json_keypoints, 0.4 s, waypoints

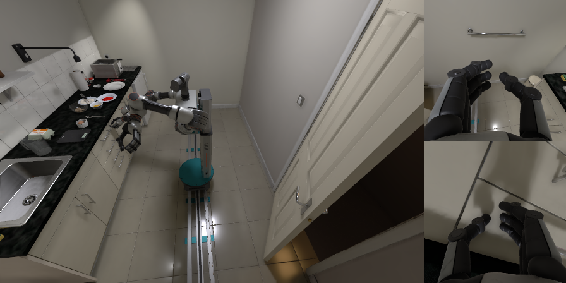R 895 -286 796, 89 -1 -47, -22 87 -44, 16, tips 0 -18 145, 23 16 147, 0 16 147, -23 14 147. L 310 659 1342, 14 92 -37, 99 -16 0, 13, tips 0 17 145, 23 -14 146, 0 -14 146, -23 -14 146. Base. Camera -35 1248 1910, -9 -73 -68, -99 10 3
{"right": {"points": [788.4, -284.9, 851.8, 898.5, -301.7, 803.8, 890.7, -270.7, 788.1], "thumb": [0.0, -17.6, 144.8], "index": [23.0, 15.7, 146.6], "middle": [0.0, 15.7, 146.6], "ring": [-23.0, 14.4, 146.7]}, "left": {"points": [292.9, 548.8, 1387.0, 326.6, 656.3, 1342.5, 293.9, 661.4, 1342.4], "thumb": [0.0, 16.5, 145.0], "index": [23.0, -14.2, 146.1], "middle": [0.0, -14.2, 146.1], "ring": [-23.0, -14.2, 146.1]}, "base": [0.0, 0.0, 0.000]}

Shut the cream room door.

{"right": {"points": [737.8, -282.0, 860.5, 850.6, -321.6, 815.9, 829.3, -246.4, 779.1], "thumb": [0.0, -45.2, 144.9], "index": [23.0, 43.5, 146.7], "middle": [0.0, 43.5, 146.7], "ring": [-23.0, 45.3, 146.7]}, "left": {"points": [295.3, 549.1, 1386.3, 329.0, 656.6, 1341.7, 296.2, 661.7, 1341.7], "thumb": [0.0, 16.5, 144.4], "index": [23.0, -13.7, 146.0], "middle": [0.0, -13.7, 146.0], "ring": [-23.0, -13.7, 146.0]}, "base": [0.0, 0.1, 0.001]}
